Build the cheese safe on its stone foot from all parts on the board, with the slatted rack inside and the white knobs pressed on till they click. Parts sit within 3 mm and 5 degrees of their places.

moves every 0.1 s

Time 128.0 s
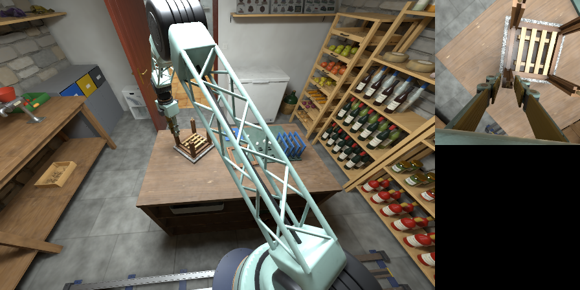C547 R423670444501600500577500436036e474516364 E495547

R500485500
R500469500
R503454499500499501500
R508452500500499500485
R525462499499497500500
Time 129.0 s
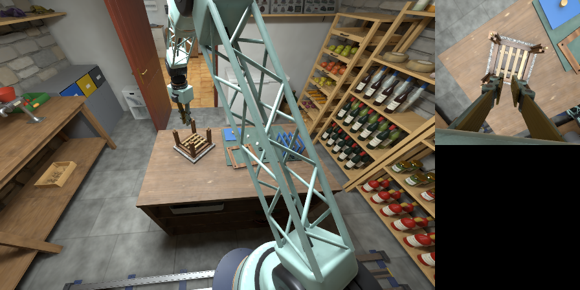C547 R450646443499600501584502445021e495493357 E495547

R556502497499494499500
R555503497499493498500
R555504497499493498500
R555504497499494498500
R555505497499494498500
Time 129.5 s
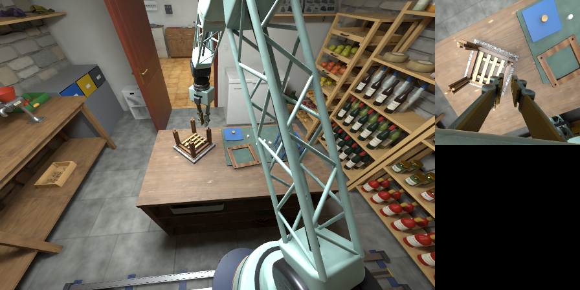C547 R477648441499600501589501455021e511486357 E495547

R555507497499494498500
R554507498500494499500
R555506497500494499500
R555507497500494498500
R554508497499494498500
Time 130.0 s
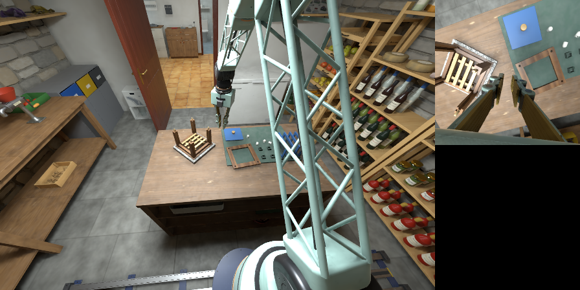C547 R506651440499600501594502465021e527483358 E495547

R554508498499493498500
R555508497500493499500
R554508497500494499500
R554507497500494498500
R554508498500494498500
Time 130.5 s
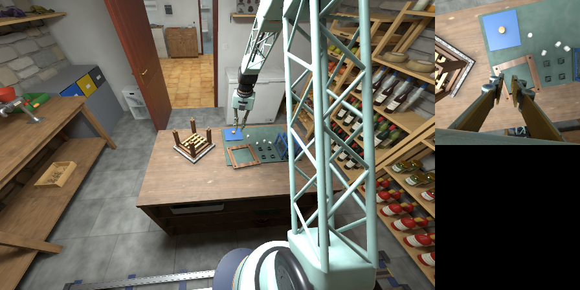C547 R538656439499600500598501478021e544483360 E495547

R554508497500494498500
R554508497500494499500
R554508497500494499500
R555508497500494498500
R554507497500494498500
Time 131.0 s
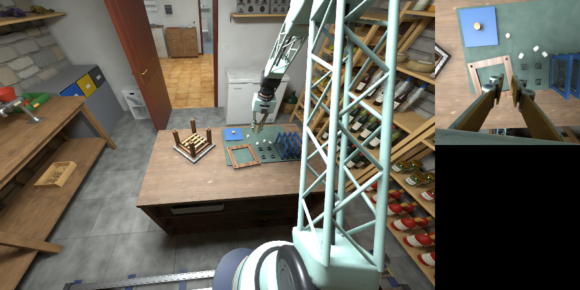C547 R567660437499600500599501490021e561484362 E495547

R553507498500494498500
R554507498500494498500
R554508497500494498500
R554508497500494499500
R554508497500494499500
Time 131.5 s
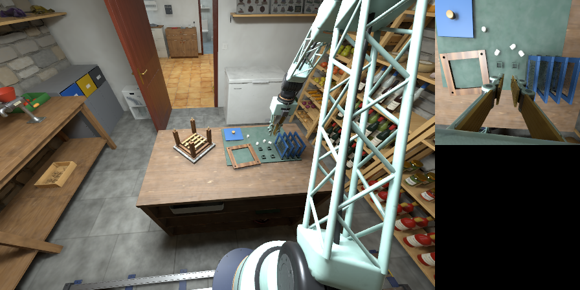C547 R596664436499600500600501501021e580488363 E495547

R552508498500494498500
R544506498500495498500
R533505499501496498500
R518502499
R505500500
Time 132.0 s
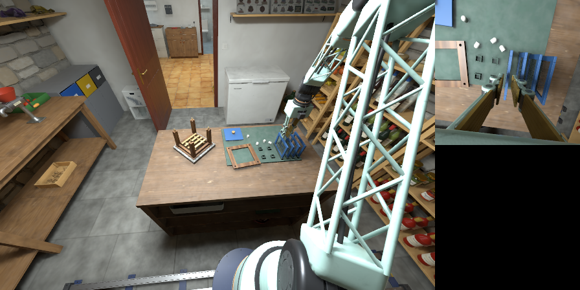C547 R616667435499600500600501510021e592492363 E495547

hold
hold
R500515501
R499530501
R499535501499500500500
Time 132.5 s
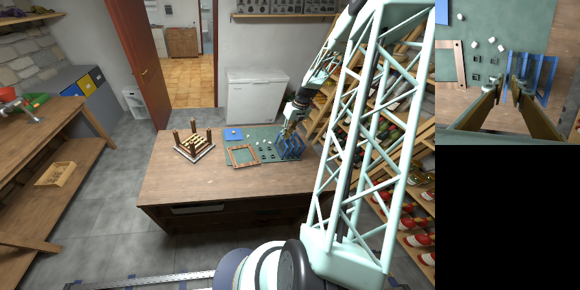C547 R616673435500600500600500510021e592496366 E495547

R499527500
R500514499
hold
hold
R500499500501500500479
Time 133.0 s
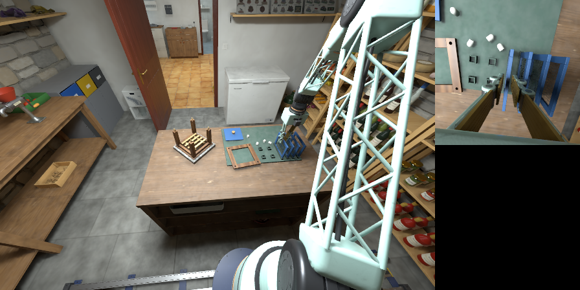C547 R616680435500600500600500510021e594501370 E495547

hold
hold
hold
hold
hold
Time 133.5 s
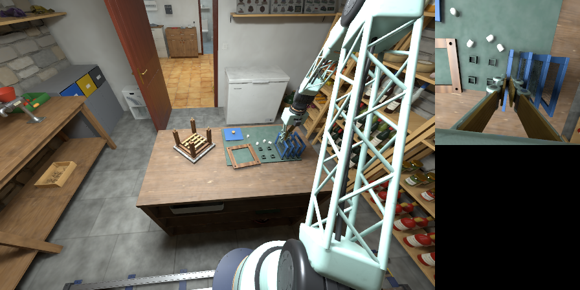C547 R616680435500600500600500510006e594500369 E495547

hold
hold
R499484500
R497468500
R486456499499502500500
R474458500499504500500
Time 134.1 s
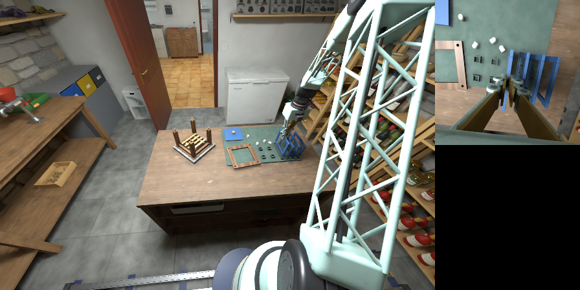C547 R614669435500600501600500508006e590493364 E495547

R461464500499506500500
R454469500499507500500
R451475501499507500500
R449478500499507501500
R448480499499508502500
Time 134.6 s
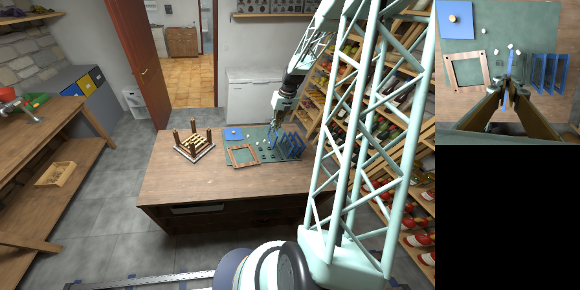C547 R593654435502600500600498498006e573481357 E495547

R447481500500508502500
R447483500499508502500
R447483500499508501500
R446484500500509501500
R446485499500508502500
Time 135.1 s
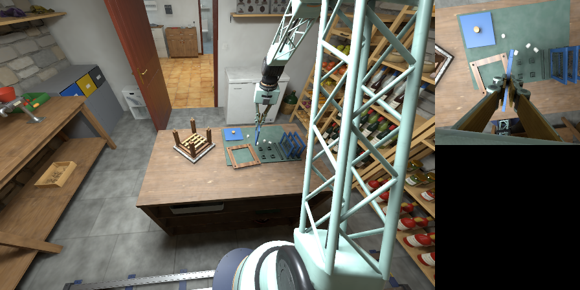C547 R562643435502600500598498480006e556475352 E495547

R446485499500508502500
R446485500499508502500
R446486500499508501500
R446487500500508501500
R446487500500509502500
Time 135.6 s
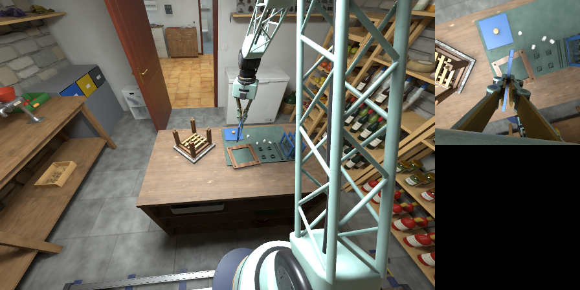C547 R533635434502600500594498466006e541471347 E495547

R446487500500509502500
R445488500500508502500
R445488500500508502500
R445488500500508501500
R446490500500508501500
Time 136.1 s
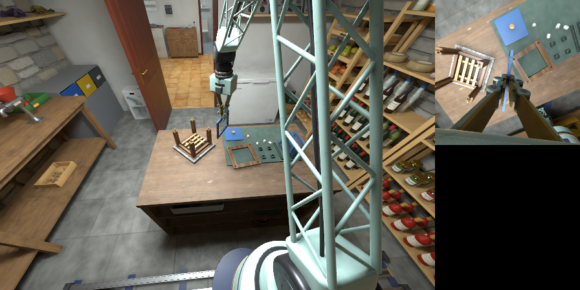C547 R504629434502600500587498451006e526471344 E495547

R445491500500508502500
R445493500500508502500
R445496500500508502500
R447501500500508502500
R461510500500506501500
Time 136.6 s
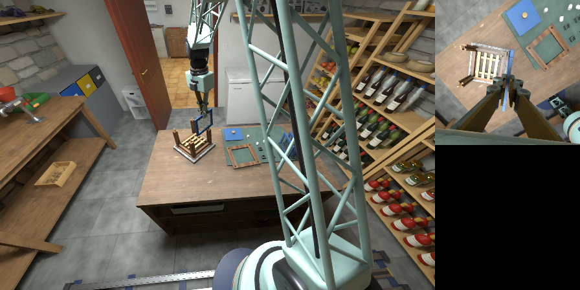C547 R475626433502600499579498439006e511475344 E495547

R477517500501504501500
R491514501
hold
hold
R501500500500500501500
